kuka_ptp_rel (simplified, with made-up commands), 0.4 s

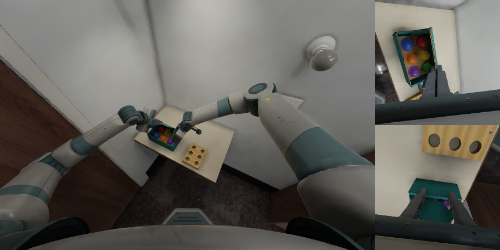R joints 81 7 -124 82 76 -36 24, 617 65 91, 15 28 -95, -88 47 0, 59. L joints 39 42 -51 116 40 -71 -61, 643 175 234, 53 -29 -79, 70 -38 61, 2. Torso joints 886. Base. Head 0 50. Camera 131 2 827, 64 0 -77, 0 -100 0

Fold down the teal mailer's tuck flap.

R: PTP_REL {A1 -0.04, A2 0.02, A3 0.02, A4 -0.12, A5 0.15, A6 0.03, A7 -0.21}
R: GRIP(59.4)
L: PTP_REL {A1 -13.75, A2 2.54, A3 4.89, A4 1.90, A5 -15.67, A6 20.54, A7 2.95}
L: GRIP(0.0)
